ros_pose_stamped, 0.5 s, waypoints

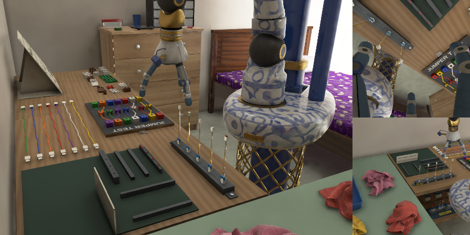R 349 -178 180, -9 -7 -99, -34 -93 10, 142, tips 0 -81 147, 69 40 147, -70 40 147. Camera 1073 298 430, -79 -50 -36, -54 84 1
pose: {position: {x: 0.3493, y: -0.1781, z: 0.1798}, orientation: {x: 0.982, y: -0.177, z: -0.040, w: 0.043}}
gripper: {position: 0.1421}
thumb: {thumb_x: 0.0000, thumb_y: -0.0808, thumb_z: 0.1472}
index: {index_x: 0.0694, index_y: 0.0399, index_z: 0.1471}
middle: {middle_x: -0.0696, middle_y: 0.0402, middle_z: 0.1474}

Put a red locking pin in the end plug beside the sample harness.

pose: {position: {x: 0.3661, y: -0.1925, z: 0.1440}, orientation: {x: 0.960, y: -0.275, z: -0.033, w: 0.033}}
gripper: {position: 0.1273}
thumb: {thumb_x: 0.0000, thumb_y: -0.0684, thumb_z: 0.1464}
index: {index_x: 0.0607, index_y: 0.0353, index_z: 0.1466}
middle: {middle_x: -0.0619, middle_y: 0.0357, middle_z: 0.1470}
